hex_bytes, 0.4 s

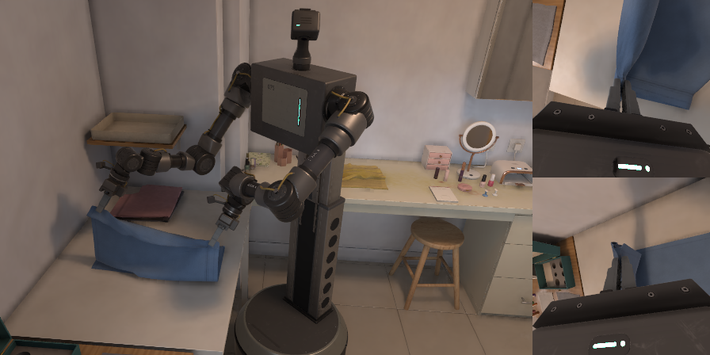R -573 819 1310, -50 82 -29, 2 35 94, 4. L -166 906 1242, -49 80 -33, 3 40 92, 5. Base. Camera 1062, 1 46 89, 100 -3 0

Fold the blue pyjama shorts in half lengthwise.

7D1A5184381D8A580BFFF81A9877EA89D844853F67800800800
